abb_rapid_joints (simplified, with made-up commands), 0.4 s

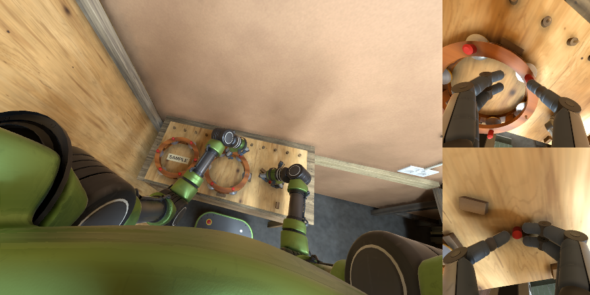R joints 5 -10 93 40 -81 89, 394 -176 18, 0 0 -100, -18 -98 0, 18, tips 0 -18 129, 12 17 131, -12 17 131. L joints -18 1 92 33 -65 126, 481 28 85, 2 -3 -100, 41 -91 3, 37, tips 0 26 143, 12 -28 146, -12 -28 146. Torso joints 817. Base. Camera 88 14 942, 43 11 -89, 24 -97 0
T_ROB_R: MoveAbsJ [4.6,-10.5,93.0,40.3,-80.6,89.5], v10, fine, tool0;
T_ROB_R: g_MoveTo 17.7;
T_ROB_R: Set_thumb [0.0,-17.9,129.4];
T_ROB_R: Set_index [11.5,17.2,130.9];
T_ROB_R: Set_middle [-11.5,16.5,130.7];
T_ROB_L: MoveAbsJ [-18.3,1.0,91.9,32.6,-65.4,125.6], v10, fine, tool0;
T_ROB_L: g_MoveTo 37.2;
T_ROB_L: Set_thumb [0.0,26.1,143.4];
T_ROB_L: Set_index [11.5,-28.1,146.3];
T_ROB_L: Set_middle [-11.5,-28.3,146.2];
Set_torso [816.7];
Set_base [0.0,0.0,0.0];

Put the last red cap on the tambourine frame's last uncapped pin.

T_ROB_R: MoveAbsJ [4.5,-10.3,92.8,40.2,-80.6,89.6], v10, fine, tool0;
T_ROB_R: g_MoveTo 8.4;
T_ROB_R: Set_thumb [0.0,-12.9,129.4];
T_ROB_R: Set_index [11.5,12.2,130.9];
T_ROB_R: Set_middle [-11.5,11.5,130.7];
T_ROB_L: MoveAbsJ [-18.5,1.4,89.4,31.4,-65.0,125.7], v30, fine, tool0;
T_ROB_L: g_MoveTo 40.7;
T_ROB_L: Set_thumb [0.0,30.0,145.9];
T_ROB_L: Set_index [11.5,-28.2,146.2];
T_ROB_L: Set_middle [-11.5,-28.3,146.1];
Set_torso [815.0];
Set_base [-0.1,0.1,0.0];
